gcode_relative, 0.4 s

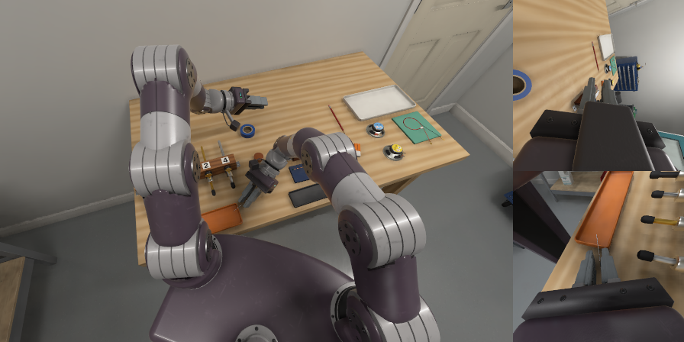R 292 152 868, -72 38 -57, 47 88 0, 15. L 594 186 1027, 62 -69 -37, -13 -56 82, 15. Camera 8 22 1561, 50 16 -85, 30 -95 0

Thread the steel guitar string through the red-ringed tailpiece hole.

T1 G91 G1 X0.0 Y0.7 Z-0.8 A0.0 B0.0 C0.0 S0.0
